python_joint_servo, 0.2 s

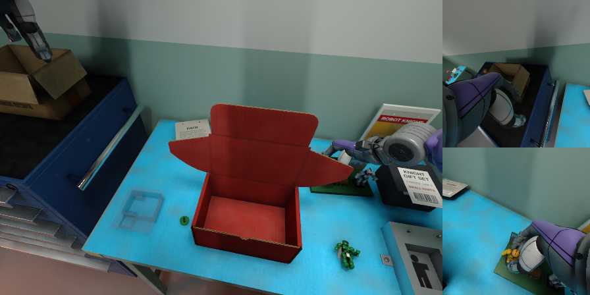R joints 102 76 -114 96 77 -25 45, 476 -361 59, -8 33 -94, 98 -17 -14, 26, tips 15 24 125, 24 63 126, 7 67 125, -10 43 56. L joints 133 39 -101 68 80 -84 60, 630 285 371, -12 -8 -99, -84 -52 15, 34, tips 15 -22 124, 23 -71 126, 6 -71 125, -10 -40 66. Torso joints 469. Base. Head -8 47. Camera 147 -11 557, 68 -9 -73, -14 -99 0
right.servo_j([1.784, 1.322, -1.982, 1.676, 1.341, -0.439, 0.780])
right.gripper.move(0.026)
right.move_thumb(0.015, 0.024, 0.125)
right.move_index(0.024, 0.063, 0.126)
right.move_middle(0.007, 0.067, 0.125)
right.move_ring(-0.010, 0.043, 0.056)
left.servo_j([2.323, 0.686, -1.761, 1.186, 1.396, -1.473, 1.041])
left.gripper.move(0.034)
left.move_thumb(0.015, -0.022, 0.124)
left.move_index(0.023, -0.071, 0.126)
left.move_middle(0.006, -0.071, 0.125)
left.move_ring(-0.010, -0.040, 0.066)
torso.move(0.469)
base.move(0.000, 0.000, 0.000)
head.move(-0.140, 0.819)

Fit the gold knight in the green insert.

right.servo_j([1.801, 1.335, -1.970, 1.680, 1.375, -0.464, 0.746])
right.gripper.move(0.034)
right.move_thumb(0.015, 0.022, 0.124)
right.move_index(0.024, 0.071, 0.125)
right.move_middle(0.007, 0.074, 0.125)
right.move_ring(-0.010, 0.040, 0.061)
left.move_ring(-0.010, -0.040, 0.065)
